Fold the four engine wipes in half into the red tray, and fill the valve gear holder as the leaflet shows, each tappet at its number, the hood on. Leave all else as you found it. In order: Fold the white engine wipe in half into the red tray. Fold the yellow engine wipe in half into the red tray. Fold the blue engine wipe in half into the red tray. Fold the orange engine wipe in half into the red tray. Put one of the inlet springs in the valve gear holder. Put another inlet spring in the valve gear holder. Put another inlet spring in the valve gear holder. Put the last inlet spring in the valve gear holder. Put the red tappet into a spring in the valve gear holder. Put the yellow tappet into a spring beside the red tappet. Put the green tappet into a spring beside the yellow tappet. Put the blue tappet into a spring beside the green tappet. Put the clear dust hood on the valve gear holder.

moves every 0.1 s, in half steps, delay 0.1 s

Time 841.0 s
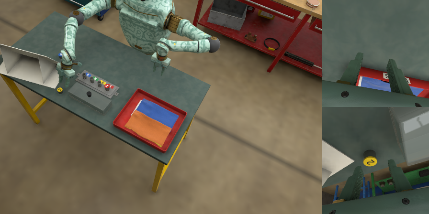C559 R375841486473590466578500437046e391787576 L522827510492598485589500454044e599773525

R494510496
hold
hold
R494506501
R486514498
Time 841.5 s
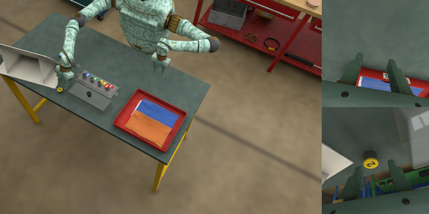C559 R373844484473590466578500437046e393790575 L522827510492598485589500454044e599773525

R482520495
R482522495
R486526494
R489526492
R491524491
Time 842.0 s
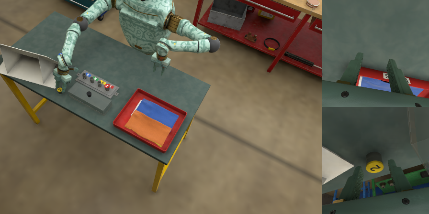C559 R369851483473590466578500437046e397794573 L522827510492598485589500454044e599773525

R494520492
R498512496
hold
hold
hold
R500498500500500500494
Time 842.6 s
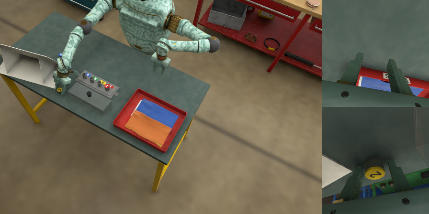C559 R367854481473590466578500437046e403797569 L522827510492598485589500454044e599773525

hold
R501498502500500500494
hold
R498498501498500501494
hold
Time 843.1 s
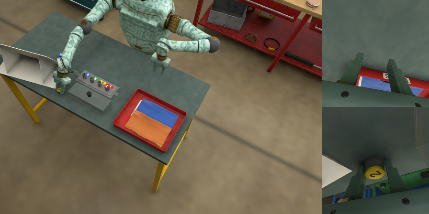C559 R367854481473590466578500437031e403797569 L522827510492598485589500454044e599773525

R501500502500500500494
hold
hold
hold
R501492502
R503486505
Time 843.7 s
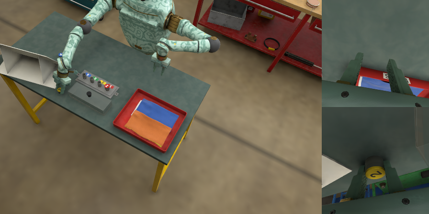C559 R368854481473590466578500437031e402797570 L522828510492598485589500454044e599773525

R506478508
R511472508
R518466509e474470515
R523462511
R529460514
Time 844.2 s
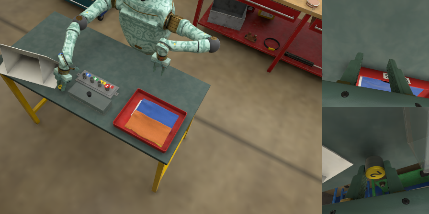C559 R371847483472590466578500437031e396792573 L522828510492598485589500454044e599773525

R532458515
R532456515
R532456515
R535458516
R534462519
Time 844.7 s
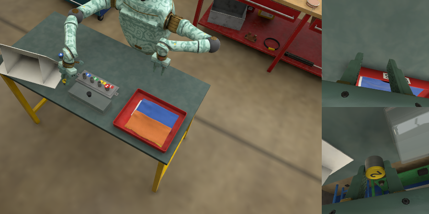C559 R379836487472590466578500437031e390784578 L522828510492598485589500454044e599773525

R537472520
R537484520
R539492516502496499500
R544496516502494499500
R548498516500494500500
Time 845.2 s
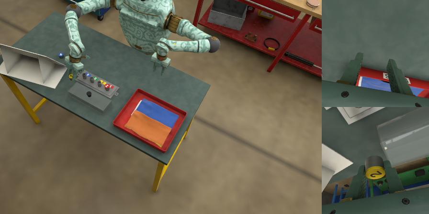C559 R390831492473590466579500438031e387779581 L522828510492598485589500454044e599773525

R550500515500494500500e501486502
R552500515500492500500e503484501
R555498513500492500500
R555498513500492500500
R556498510500492500500
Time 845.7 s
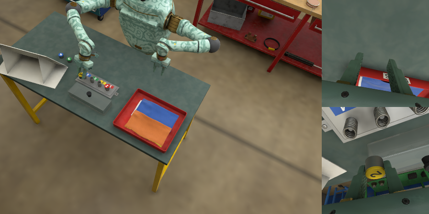C559 R404831496475590464583500444031e387775582 L522827510492598485589500454044e599773525

R555498507502494499500
R551498504502494499500
R547500501499492498500
R547502499499492498500
R545510496500494500500
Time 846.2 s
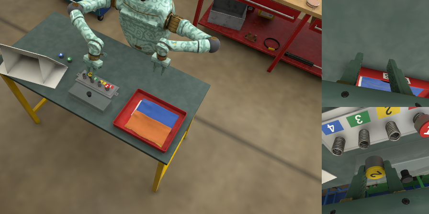C559 R418831497478590462586500449031e391774579 L522827510492598485589500454044e599773525

R543518492500494500500
R535520489
R527518491500496500500
R520516495500496500500
R513510496
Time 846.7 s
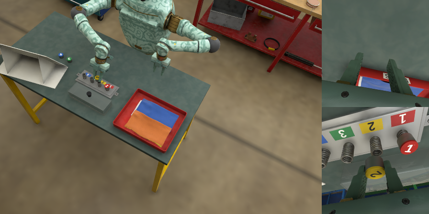C559 R428836495480590462588500453031e396776574 L522828510492598485589500454044e599773525

R507504496
hold
hold
hold
R499502503
R498506501
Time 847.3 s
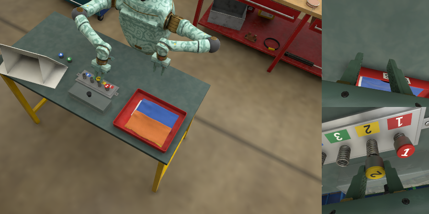C559 R429837494480590461589500454031e397777573 L522827510492598485589500454044e599773525

R498510501
R501512502
R501510502
R500508500
R500506500
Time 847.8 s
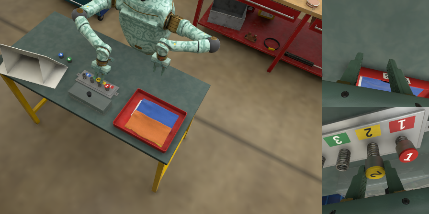C559 R429840494480590461589500454031e397779573 L522828510492598485589500454044e599773525

R501506502
R501506502
R501506502
hold
hold
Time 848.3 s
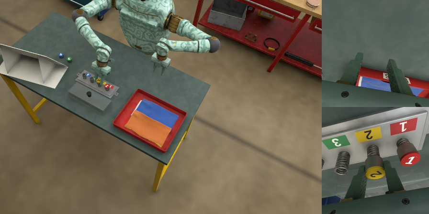C559 R429842494480590461589500454031e397780573 L522828510492598485589500454044e599773525

hold
R500504500
R500508500
R499510503
R499510503
R501510502
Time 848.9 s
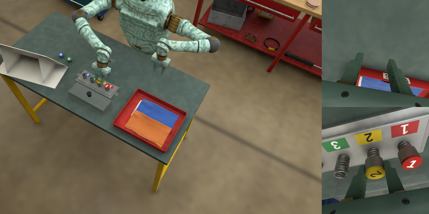C559 R429844494480590461589500454031e397781573 L522828510492598485589500454044e599773525

R500508500
R500506500
R501504502
hold
hold
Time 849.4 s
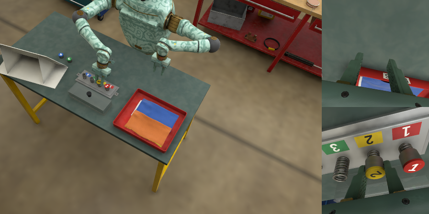C559 R429845494480590461589500454031e397782572 L522827510492598485589500454044e599773525

hold
R500502500
R500500500500498500512
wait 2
R501498502
R501496502
R501492502
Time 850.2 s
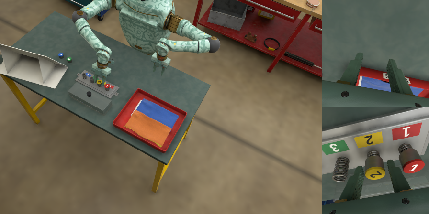C559 R429845494480590461589500455043e397782572 L522827510492598485589500454044e599773525

R500488500
R498482501
R499476503
R501470502
R502466499
